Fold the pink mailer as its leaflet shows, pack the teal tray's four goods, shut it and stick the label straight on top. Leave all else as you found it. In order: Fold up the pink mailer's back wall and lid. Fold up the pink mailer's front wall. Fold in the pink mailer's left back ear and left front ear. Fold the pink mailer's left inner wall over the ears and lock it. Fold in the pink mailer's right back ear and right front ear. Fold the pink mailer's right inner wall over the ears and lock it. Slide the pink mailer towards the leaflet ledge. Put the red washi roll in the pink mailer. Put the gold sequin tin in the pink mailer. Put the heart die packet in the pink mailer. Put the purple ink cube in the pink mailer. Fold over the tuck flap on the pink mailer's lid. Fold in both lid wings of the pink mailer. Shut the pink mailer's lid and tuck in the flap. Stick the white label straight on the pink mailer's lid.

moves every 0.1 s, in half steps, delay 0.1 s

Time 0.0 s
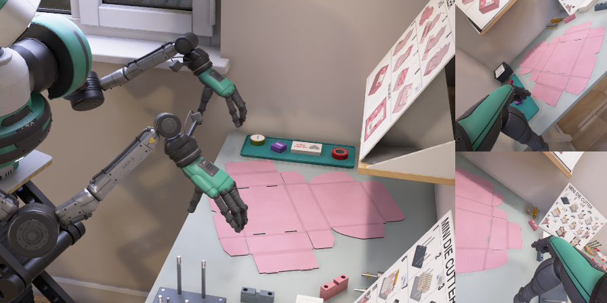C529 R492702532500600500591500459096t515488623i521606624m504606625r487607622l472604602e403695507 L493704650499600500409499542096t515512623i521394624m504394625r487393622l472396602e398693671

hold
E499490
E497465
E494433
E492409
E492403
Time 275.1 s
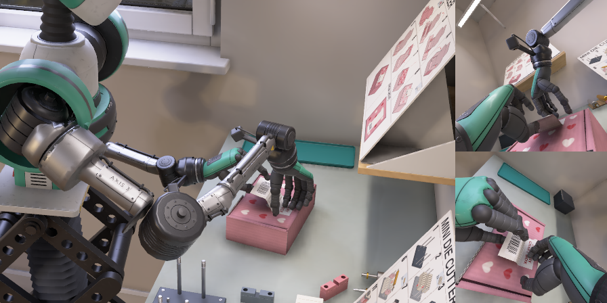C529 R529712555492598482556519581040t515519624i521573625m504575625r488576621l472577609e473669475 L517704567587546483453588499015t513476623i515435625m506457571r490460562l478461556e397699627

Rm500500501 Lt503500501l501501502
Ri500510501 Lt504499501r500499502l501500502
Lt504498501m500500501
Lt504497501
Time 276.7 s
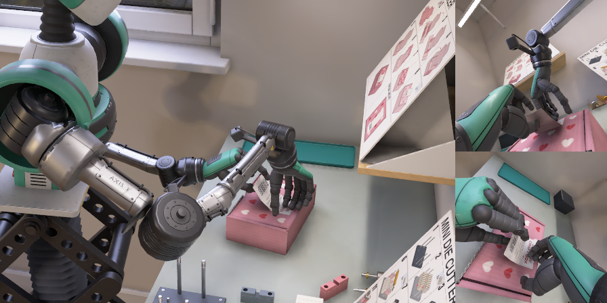C529 R528711555492598482556519581041t515519624i521574625m504575625r488576621l472577609e473669475 L517704566587546482453588499011t515471625i515435625m506457574r490460566l479461560e397699627

Ri500512501 L498500504
R500508500 L480500511
R500506500 L461500521
R500506500 L457498534
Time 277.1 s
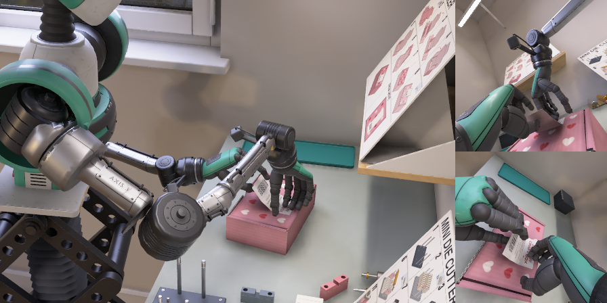C529 R528711555492598482556519581041t515519624i521575625m504575625r488576621l472577609e473669475 L516704567587546482453588499011t515471625i515435625m506457574r490460566l479461560e396698628

R500506500497498501500 L468494545
L491488563
Ri501510500 L511488576500498500500e500470556
L536498574
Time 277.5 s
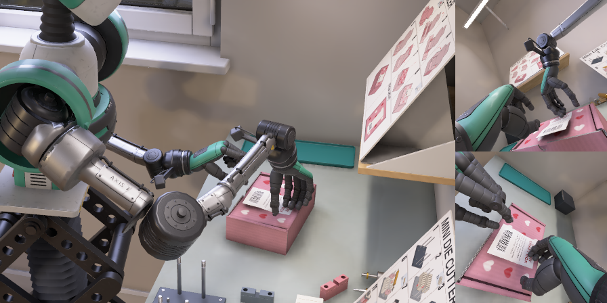C529 R528711555492598481555520581042t515519624i521576626m504575625r488576621l472577609e473669475 L509703576587546482453588498011t515471625i515435625m506457574r490460566l479461560e390692638

Ri501509500 L556514558
Ri501507501 L570530534
L572538515
Ri500507501 L549534503
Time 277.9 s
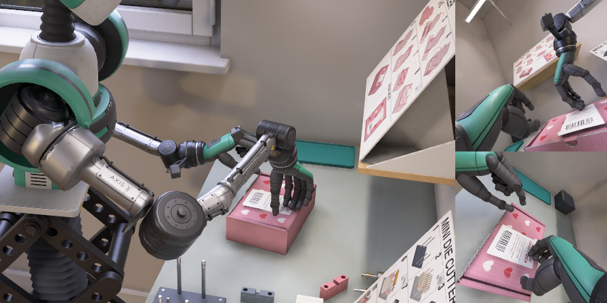C529 R528711555492598481555520581042t515519624i521577626m504575625r488576621l472577609e473669475 L520706588587546483453588498011t515471625i515435625m506457574r490460566l479461560e400692643

R500508504i500506500 L520524500
R504508521 L500520500
R507508540 L499516502
R492506549i500507501
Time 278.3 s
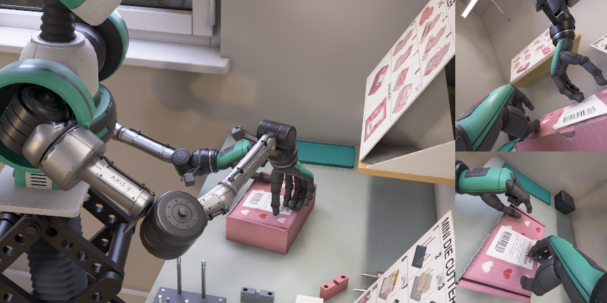C529 R529711556492598481555520581041t515519624i521575625m504575625r488576621l472577609e473669476 L525710588587546483453588498011t515471625i515435625m506457574r490460566l479461560e402693642

R473506543 L502506501
R456506533499500502500 Lt499503500
R447506528
R444508524i501503500 Lt499505500
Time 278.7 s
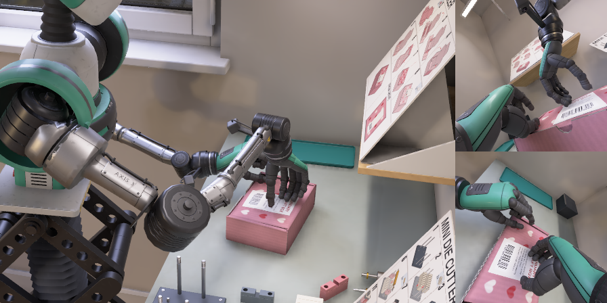C529 R525711564492598481555520581043t515519624i520578626m504575625r488576621l472577609e474670481 L525712588587546483453588498008t516468624i515435625m506457574r490460566l479461560e403693643

R444508520
R447506502i502500500 Lt499506501
R455506479i502499500 Lt499506501
R469504459i501498500 Lt498507501
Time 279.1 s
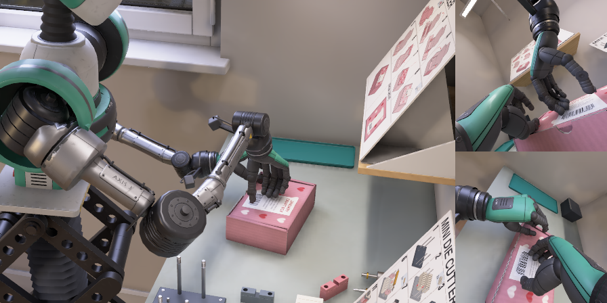C529 R515712568492598482555520581044t515519624i521580626m504575625r488576621l472577609e472672480 L525711588587546483453588498008t516469624i515435625m506457574r490460566l479461560e403694642

R484504450i500496500e487496453
R509504454i500496500 Lt498508501
R531504463i499496500
R547502470i499497500
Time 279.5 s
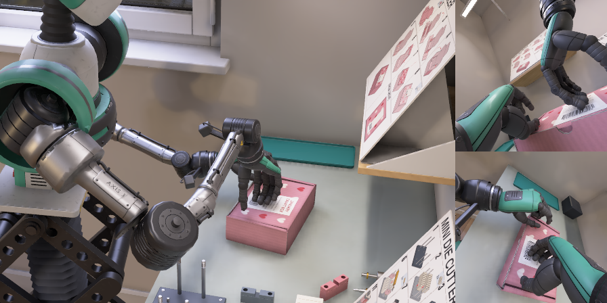C529 R512712560492598482555520581042t515519624i522577626m504575625r488576621l472577609e469672472 L525711588587546483453588498009t515470624i515435625m506457574r490460566l479461560e403694642

R553502472 Lt498508501
R555502473 Lt498509502
R552498474 L499500502
R533480479i499502500m499501500 L496480505t498509502
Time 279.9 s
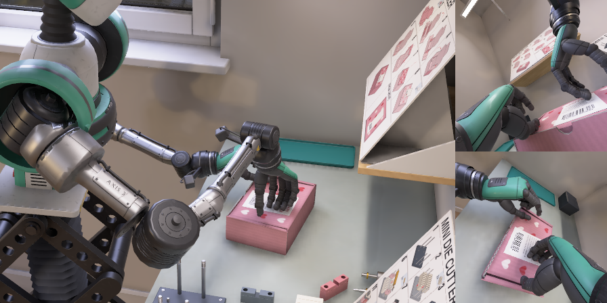C529 R521712554491598482555520581040t515519624i522572625m504574625r488576621l472577609e471670471 L525711588587546483453588498009t515470624i515435625m506457574r490460566l479461560e403694642

R506458481i499503500 L489456515t498509501
R470442463 L484432543t499504500e470470531
R441440438 L481420572t501496499
R427442422 L481414587t501494499
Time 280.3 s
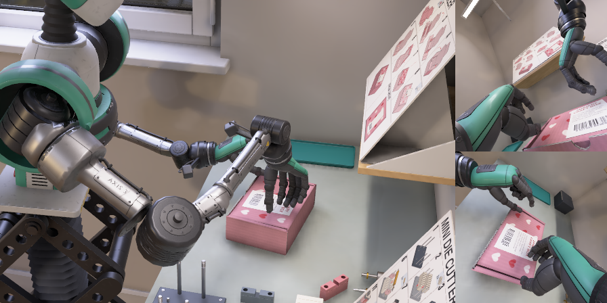C529 R523705549491598481555521581042t515519624i521575625m504575625r488576621l472577609e471668468 L523704592587547483452588498018t514479625i515435625m506457574r490460566l479461560e399691645

R423444420 L481420581t501495499
R426444419 L489446552501500498500
R430448425
R454466450 Lt500499500
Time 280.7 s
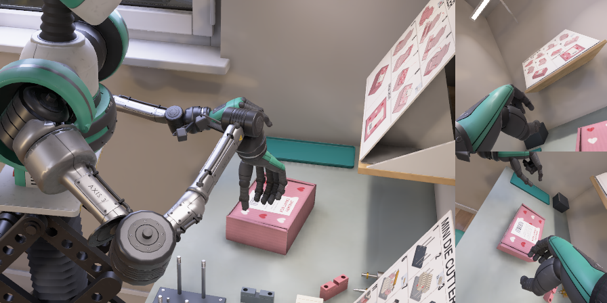C529 R509694534492598481555520581042t515518624i520575625m503575625r488576621l472577609e461664451 L520689607587547483453588498012t515473624i515435625m506457574r490460566l479461560e392680655

R479486478
hold
hold
hold
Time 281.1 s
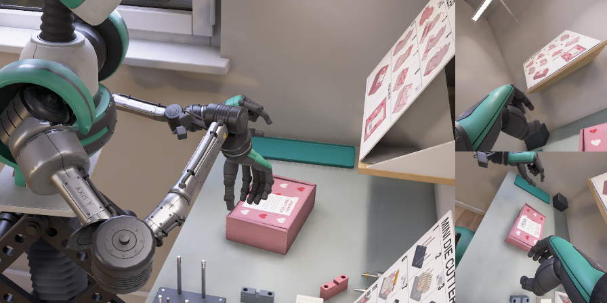C529 R502689527491598481555520581042t515518624i520575625m503575625r488576621l472577609e456661445 L520689608587546483453588498011t515472624i515435625m506457574r490460566l479461560e392680655

R500500500
hold
L496498498
hold
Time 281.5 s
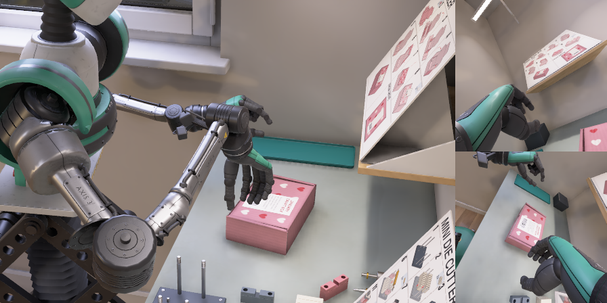C529 R503689527491598481555521581042t515518624i520575625m503575625r488576621l472577609e457661445 L520689608587546483453588498011t515472624i515435625m506457574r490460566l479461560e392681655

hold
hold
hold
hold
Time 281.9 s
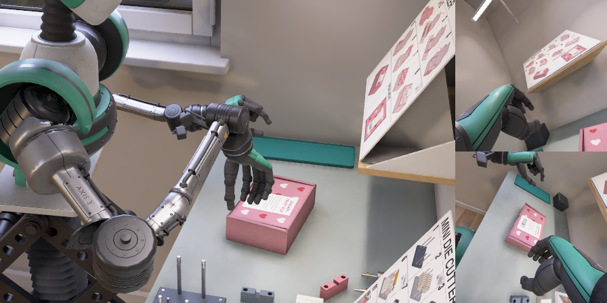C529 R503689527491598481555521581042t515518624i520575625m503575625r488576621l472577609e457661445 L519689608587546483453588498011t515472624i515435625m506457574r490460566l479461560e392680655

hold
hold
hold
hold
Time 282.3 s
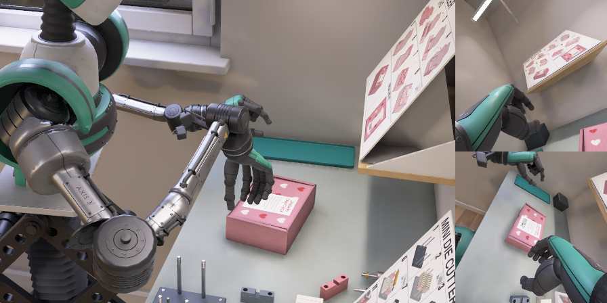C529 R503689527491598481555521581042t515518624i520575625m503575625r488576621l472577609e457661445 L519689608587546483453588498011t515472624i515435625m506457574r490460566l479461560e392680655

hold
hold
hold
hold
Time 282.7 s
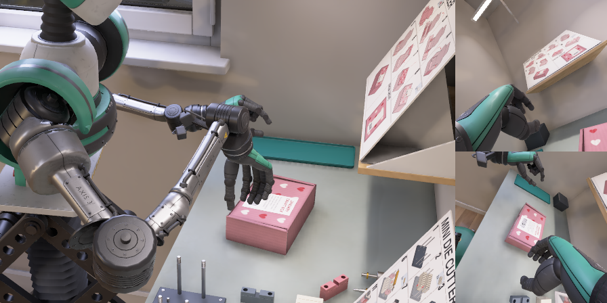C529 R503689527491598481555521581042t515518624i520575625m503575625r488576621l472577609e457661445 L519689608587546483453588498011t515472624i515435625m506457574r490460566l479461560e392680655

done
